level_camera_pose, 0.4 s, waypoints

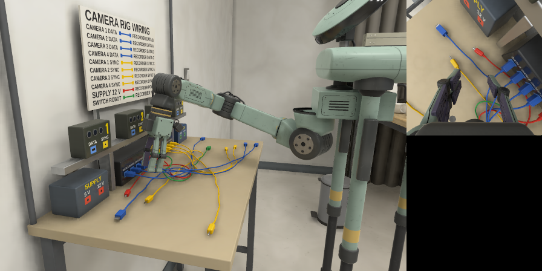R -163 290 840, -21 96 -16, -59 1 81, 56. Base. Camera 381, 0 23 97, 100 0 0
R459572460479596484441501581056 B500500500

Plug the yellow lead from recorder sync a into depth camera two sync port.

R461577448488596475410500543056
